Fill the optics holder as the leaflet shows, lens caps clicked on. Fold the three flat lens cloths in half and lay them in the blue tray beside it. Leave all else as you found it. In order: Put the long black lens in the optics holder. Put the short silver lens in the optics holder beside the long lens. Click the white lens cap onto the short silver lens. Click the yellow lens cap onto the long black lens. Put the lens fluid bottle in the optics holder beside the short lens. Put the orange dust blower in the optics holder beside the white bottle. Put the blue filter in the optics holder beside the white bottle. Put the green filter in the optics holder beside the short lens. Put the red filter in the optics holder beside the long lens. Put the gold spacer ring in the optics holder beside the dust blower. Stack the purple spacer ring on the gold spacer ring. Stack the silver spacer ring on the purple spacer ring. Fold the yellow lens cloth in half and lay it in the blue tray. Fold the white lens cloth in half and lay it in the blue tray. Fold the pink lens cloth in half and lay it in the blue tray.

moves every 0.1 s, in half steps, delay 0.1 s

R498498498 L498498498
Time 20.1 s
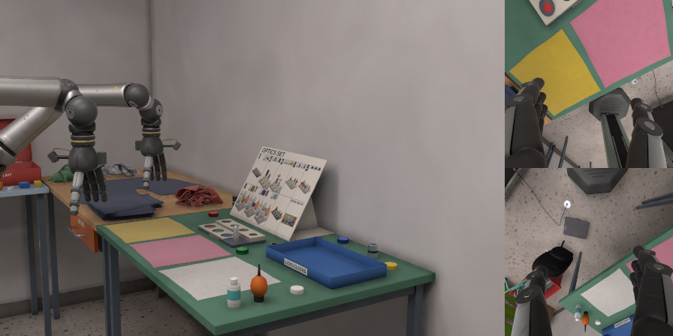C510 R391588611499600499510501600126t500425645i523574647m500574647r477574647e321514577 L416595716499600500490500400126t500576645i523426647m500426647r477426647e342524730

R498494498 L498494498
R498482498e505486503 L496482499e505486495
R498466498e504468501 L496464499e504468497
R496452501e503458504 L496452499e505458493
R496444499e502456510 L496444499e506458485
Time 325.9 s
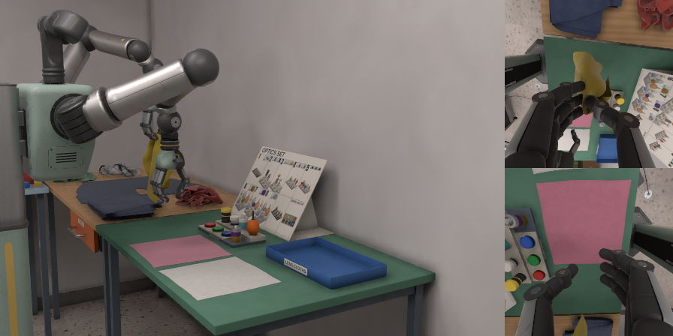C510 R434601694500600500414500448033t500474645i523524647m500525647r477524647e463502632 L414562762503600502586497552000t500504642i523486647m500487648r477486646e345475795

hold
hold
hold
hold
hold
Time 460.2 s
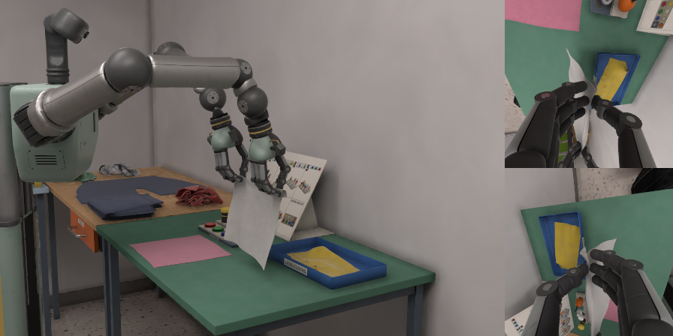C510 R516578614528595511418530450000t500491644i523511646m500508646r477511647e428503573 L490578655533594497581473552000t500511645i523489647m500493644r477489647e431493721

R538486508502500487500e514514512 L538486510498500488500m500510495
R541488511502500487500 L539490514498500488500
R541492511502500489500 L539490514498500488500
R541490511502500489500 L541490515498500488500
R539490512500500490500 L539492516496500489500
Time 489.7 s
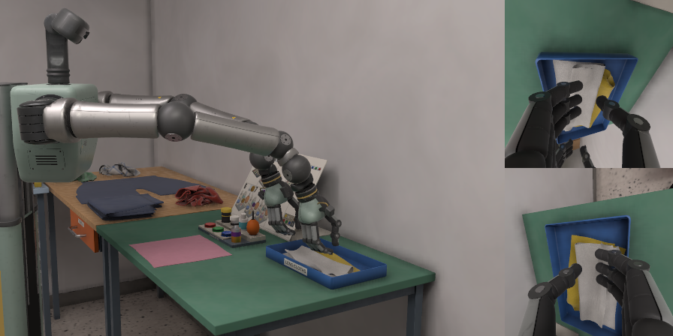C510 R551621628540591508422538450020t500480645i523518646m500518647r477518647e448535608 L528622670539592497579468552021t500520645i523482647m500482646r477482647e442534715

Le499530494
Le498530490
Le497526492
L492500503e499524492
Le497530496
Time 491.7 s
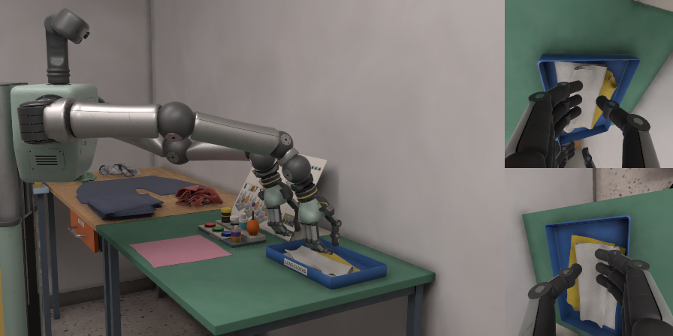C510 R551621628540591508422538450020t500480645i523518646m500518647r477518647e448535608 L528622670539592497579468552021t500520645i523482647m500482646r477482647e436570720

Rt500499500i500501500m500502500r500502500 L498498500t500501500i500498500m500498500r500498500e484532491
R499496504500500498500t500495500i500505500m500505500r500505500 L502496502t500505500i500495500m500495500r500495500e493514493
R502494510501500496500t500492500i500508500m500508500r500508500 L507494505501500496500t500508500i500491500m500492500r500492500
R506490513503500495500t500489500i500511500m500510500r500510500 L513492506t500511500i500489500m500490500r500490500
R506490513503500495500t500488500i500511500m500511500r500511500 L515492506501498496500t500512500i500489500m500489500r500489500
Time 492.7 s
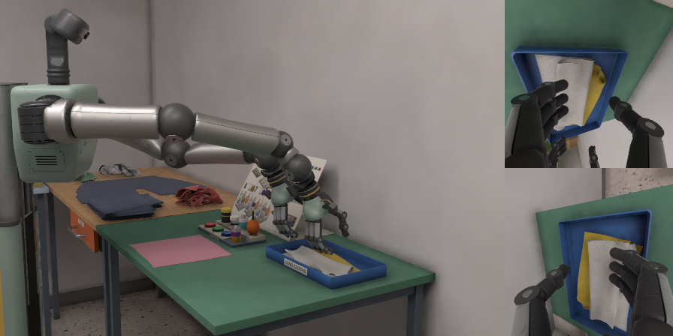C510 R556619633548587511426546451069t500456645i523543647m500543647r477543647e448536609 L536620672545589498577463552070t500544645i523457647m500457647r477457647e436570719

R509494517503500491500t500487500i500511500m500511500r500512500 L519496507501500494500t500513500i500488500m500488500r500488500
R509496515505500491500t500488500i500512500m500511500r500511500 L520496509501500494500t500512500i500489500m500489500r500489500
R508498513505500491500 L517496507501500494500
R508498513503500491500 L515496506503500493500
R508500513503500491500 L515500506503500493500
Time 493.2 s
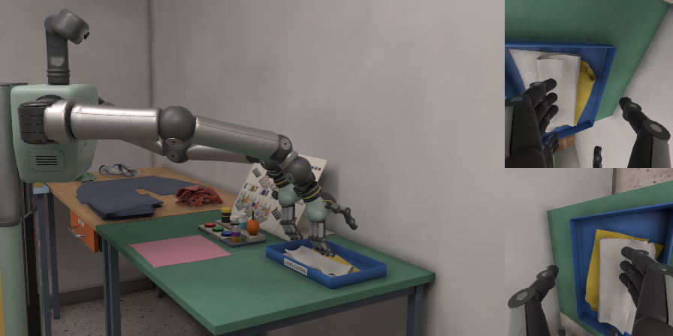C510 R560619637554583514430553453097t500442645i523557647m500557647r477557647e448537609 L542620673549587500575458552098t500558645i523443647m500443647r477443647e438566718

R506504513503500491500 L514504508501500494500
R504510511503500491500 L514508508501498492500
R504512510503500491500 L511512506501498492500
R503514508503500491500 L509514507501500494500
R503514506503500491500 L507514505501500496500
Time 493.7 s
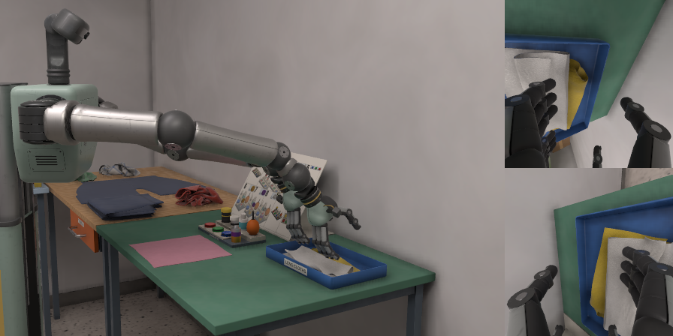C510 R562622640560578516434560454098t500441645i523558647m500557647r477557647e448541608 L547623674554584501572453551099t500559645i523443647m500442647r477442647e438564717

R501514506503500493500 L505514505501500496500
R501510504501500496500 L503512506501500496500
R499510504501500496500 L501510506501500496500
R497506505 L499504504501500496500
hold
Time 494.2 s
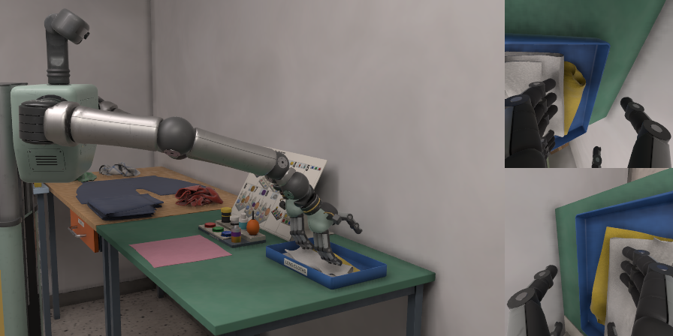C510 R564626641563576518437563455099t500441645i523558647m500557647r477557647e448544608 L550627675557582503570450551099t500559645i523443647m500442647r477442647e437563714

hold
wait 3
L492496503
R498496500 L490496504
hold
L492498503
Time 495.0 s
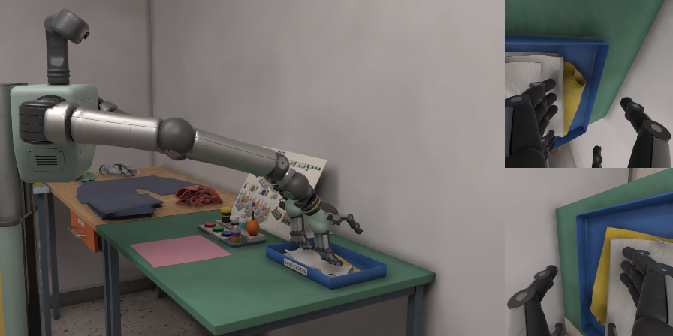C510 R564625641563576518437563455099t500441645i523558647m500557647r477557647e448545609 L549627675557582503570449551099t500559645i523443647m500442647r477442647e437564715

hold
hold
R494502501 L492502503
R494508501 L492506503
R492510499 L490508502
R487508498 L487504498
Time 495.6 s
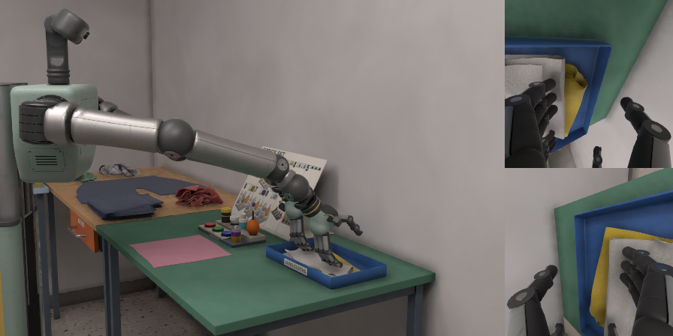C510 R564627641563576518437563455099t500441645i523558647m500557647r477557647e448546609 L549628674557582503570449551099t500559645i523443647m500442647r477442647e437565715

R485504494 L483502497
R483498493 L481498495
R480496491 L479498496
R480496491 L479498496
R481496493 L479496494
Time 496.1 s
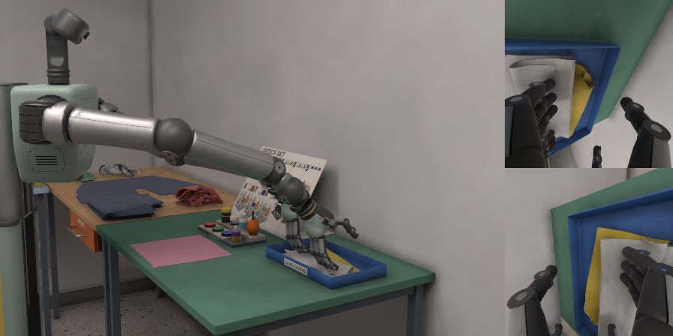C510 R560628638563576518437563455099t500441645i523558647m500557647r477557647e447544602 L545629673558582503570449551099t500559645i523443647m500442647r477442647e436570718

R481496493 L481498493
L487498498
hold
R496498503
hold
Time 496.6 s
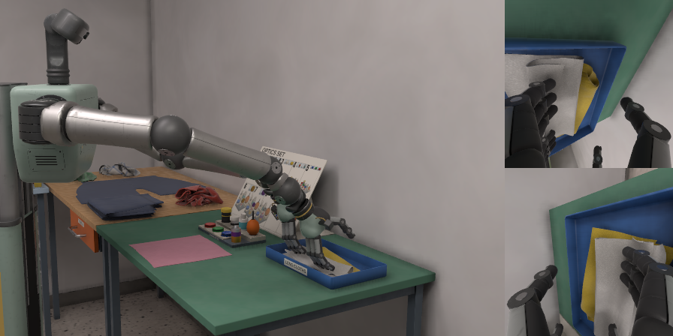C510 R558628637563576518437563455099t500441645i523558647m500557647r477557647e446542598 L543629671557582503570449551099t500559645i523443647m500442647r477442647e435572719

hold
hold
L498496502
hold
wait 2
R507496507 L508496509
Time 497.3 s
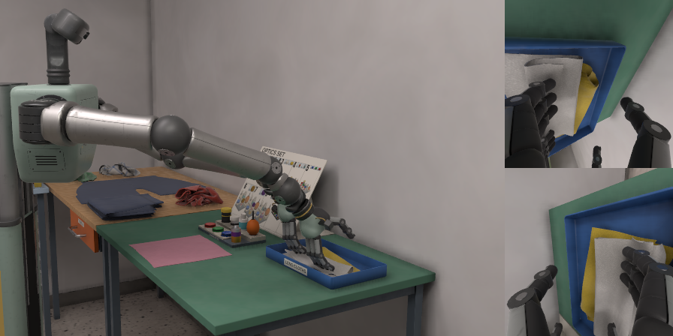C510 R558628637563576518437563455099t500441645i523558647m500557647r477557647e446542598 L543629671557582503570449551099t500559645i523443647m500442647r477442647e435572719

R517494513 L519494515
R519496515 L523494516
R517500513 L519498515
R510502508 L508500511
R498504502 L497502505
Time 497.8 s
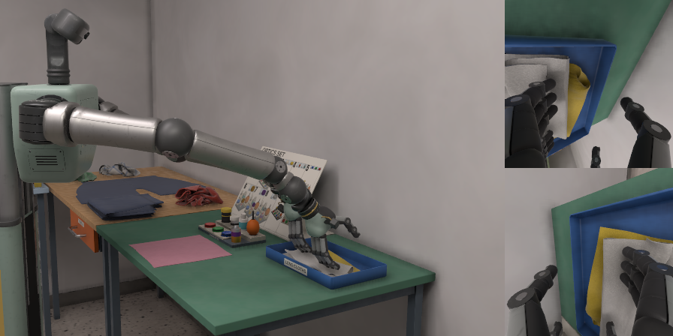C510 R563628640563576518437563455099t500441645i523558647m500557647r477557647e448546608 L549629674557582503570450551099t500559645i523443647m500442647r477442647e437563713

R489502496 L488502500
R483500493 L481498495
R480496491 L477498494
R479496494 L475498494
R481496493 L474496492
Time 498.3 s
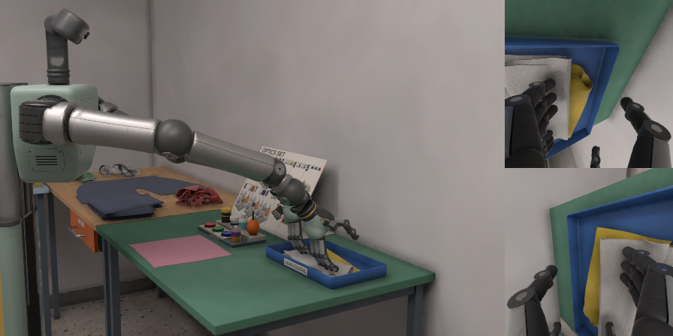C510 R560629639563576518437563455099t500441645i523558647m500557647r477557647e447544602 L546630673558582503570449551099t500559645i523443647m500442647r477442647e436568717

R483498493 L479498494
R487498496 L485498496
L492498501
hold
hold
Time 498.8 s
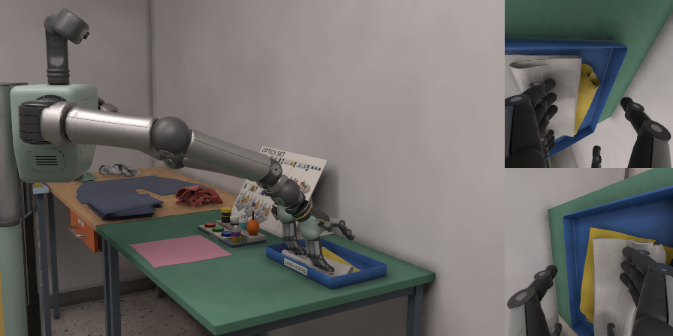C510 R558629637563576518437563455099t500441645i523558647m500557647r477557647e446543598 L543630671557582503570449551099t500559645i523443647m500442647r477442647e435571718

hold
hold
R494498499498500502500 L490498500498500502500
R489498496497500507500 L485498496497500505500
R489500496495500509500 L483500495497500505500
R491500495493500509500 L481502495495502507500
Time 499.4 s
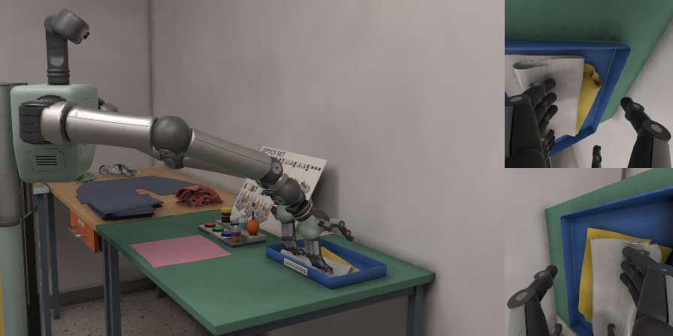C510 R557629636560578516434560454099t500441645i523558647m500557647r477557647e447542600 L541630670555583501571452552099t500559645i523443647m500442647r477442647e435572719

R491502495494500511500 L481504495495502507500
R491500493496500511500 L483504497495502507500
R489500494495502509500 L483504495493502507500
R490500492495502509500 L481502497493502507500
R491502493495500509500 L481502497495502507500
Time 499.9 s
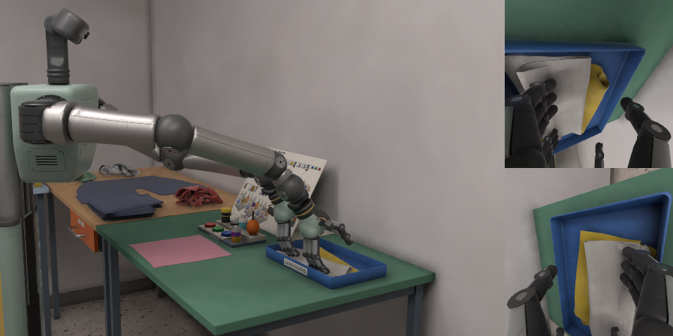C510 R555630634552584512429551452099t500441645i523558647m500557647r477557647e448542605 L537632668549587496575460552099t500559645i523444647m500442647r477442647e435573719

R493502495497500509500 L483502497495502507500i500497499
R493502495497500509500 L483504495495502509500
R493502495495500507500 L485502494495500509500
R491500497 L489500498i500496499
hold
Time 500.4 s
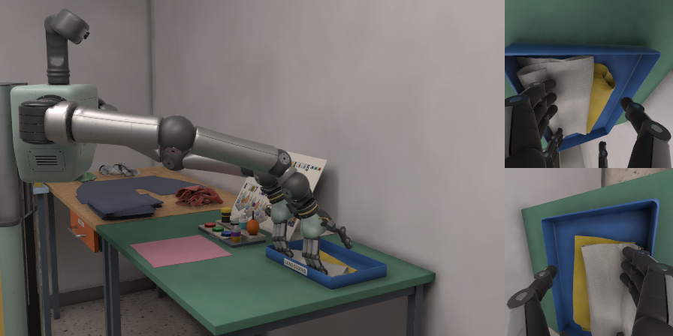C510 R554631633547588510426545450099t500441645i523558647m500557647r477557647e448543611 L534633667544590492578467553099t500559645i523443646m500442647r477442647e434573718

hold
Rr500501499 Li500497500
L496498501
Rr500502499
Rr500501500 Li500498500
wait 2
R494486501 L496486503500500498500i500498500
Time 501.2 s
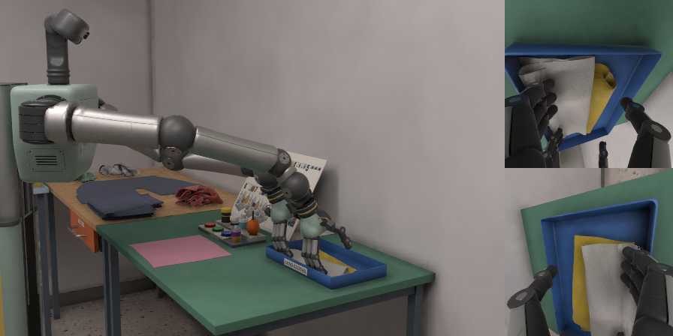C510 R554631633547588509426545450099t500441645i523558647m500557647r477558646e448543611 L534633667543590492578467553099t500559645i523442647m500442647r477442647e434573718

R498474500502500498500 L499474504501500496500
R508468499504500489500 L508470509505500491500i500501500
R515472495505500483500 L517476513506498489500
R521484492507500481500 L524486520506498489500
R523494494506500479500 L526494522506498489500
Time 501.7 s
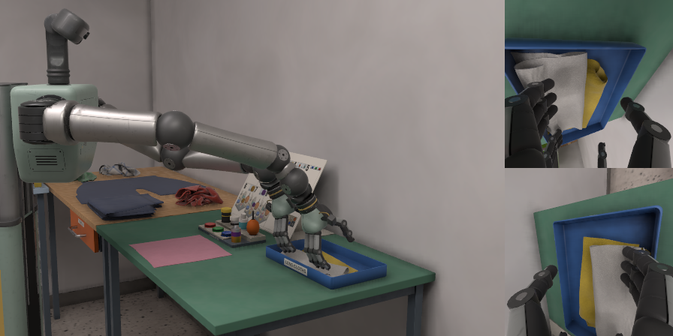C510 R557626632554583512430553452099t500441645i523558647m500557647r477558647e448540603 L537628668549587495575460553099t500559645i523441646m500442647r477442647e435572720

R514500498 L517498515
R504498499501500494500
L496496503500500498500
hold
R494496503
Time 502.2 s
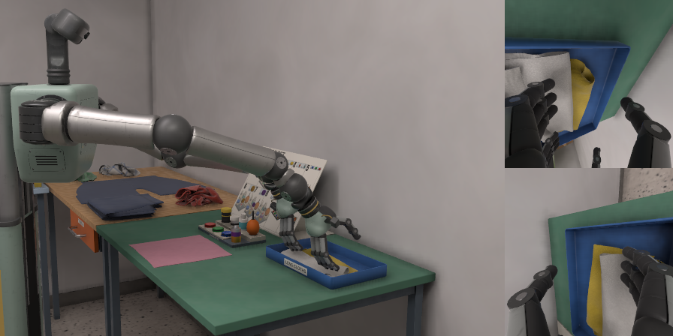C510 R561626631561578514435559453099t500441645i523558647m500557647r477558647e447542601 L541628671553585498573456552099t500559645i523441646m500442647r477442647e436571720

hold
hold
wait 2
R498496502
hold
hold
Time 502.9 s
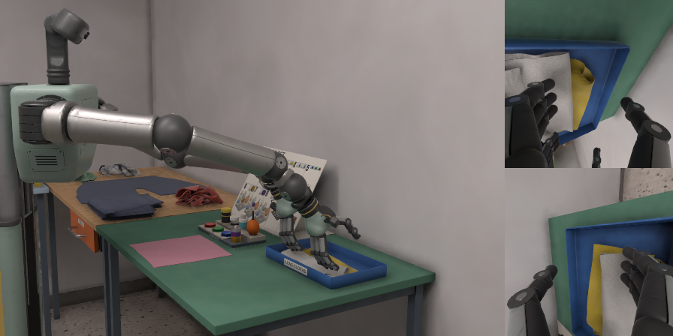C510 R561626631561578514435560453099t500441645i523558647m500557647r477558647e447542601 L541627671553585498573456552099t500559645i523441646m500442647r477442647e436571720

hold
R500506500 L501506504500500498500
R504514499502500498500 L503514508501500496500
R502516502 L501514508
R498512500 L499512506
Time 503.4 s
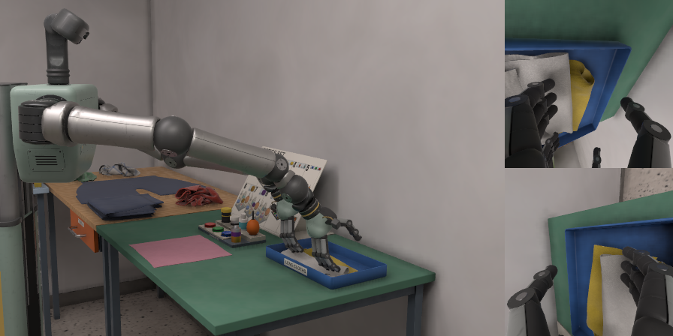C510 R562628631561578515435560454099t500441645i523558647m500557647r477558647e447545603 L542630671554584498572454552099t500559645i523441646m500442647r477442647e436572720

R499504504502500498500 L501504504502498498500
R503500506501498496500 L505498507
R507498507501498496500 L512498510501500496500
R510498508501500496500 L514496512501500496500
R510496510501500494500 L512498510503500495500
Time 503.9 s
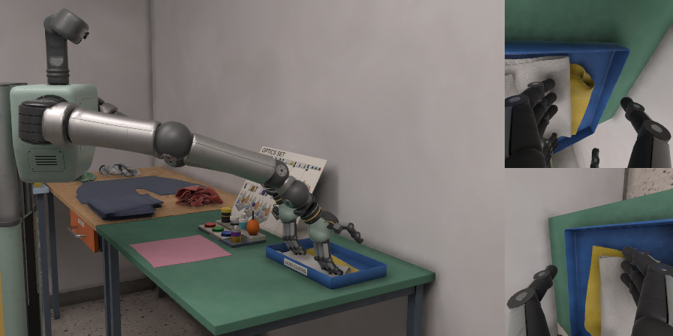C510 R564629632563576516437562454099t500441645i523558647m500557647r477558646e447547606 L545631673556583500571452552099t500559645i523442646m500442647r477442647e436569718

R510496508501500494500 L514498510503498493500
R509496507501502494500 L512496508
R507496507501502494500 L510496508501500496500
R507496507501500494500 L510496508503500495500
R505496505 L508494509503500493500
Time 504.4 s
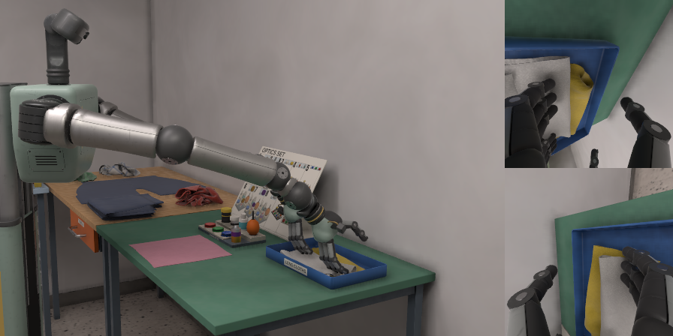C510 R567629634567572517440566455099t500441645i523558647m500557647r477558646e447550609 L549630675559581502569449551099t500559645i523442646m500442647r477442647e437564714

L501496506501500496500
hold
hold
R494498501
hold
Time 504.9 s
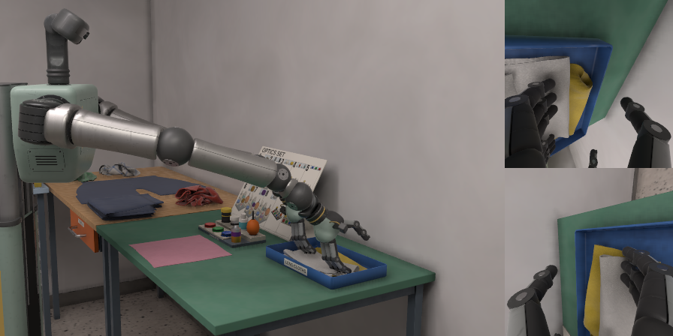C510 R569629635568572517441567455099t500441645i523558647m500557647r477558647e447551611 L551630675560580503568447551099t500559645i523442646m500442647r477442647e437564714

hold
Li500500501
hold
L492498503
R492498501 L490500504
Li500499500
hold
Li500498499
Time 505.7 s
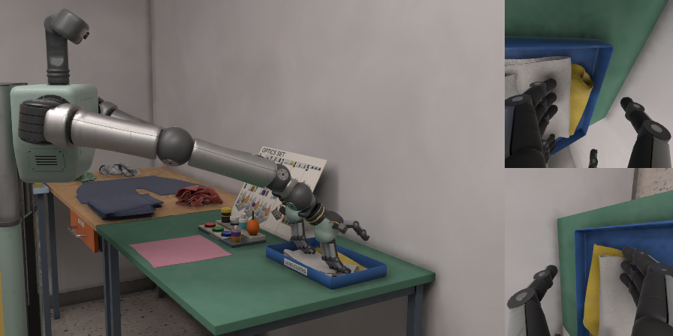C510 R568629635568572517441567455099t500441645i523558647m500557647r477557647e447551610 L550630675560580503568447551100t500559645i523444647m500442647r477442647e437565715

Li500497499
R494496501 L494498503
R494494501r500502501 L494494503
R498494502500500498500r500502500 L497494505
R501494506499500496500r500502500 L501494508500500498500i500497499
R503496508 L504494510499500496500
R505496507499502496500 L504496511499500496500
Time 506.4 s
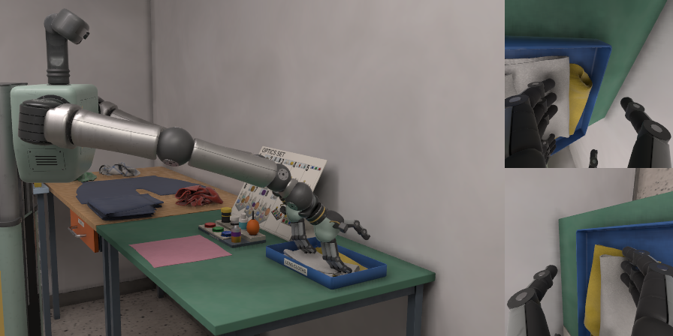C510 R569628635569571517442567455099t500441645i523558647m500557647r477559647e447552612 L551630676561579503568447551100t500560645i523441646m500442647r477442647e437564714

R501496508 L502496510
R497496505500500498500 L499496506500500498500
Li500501501
hold
hold
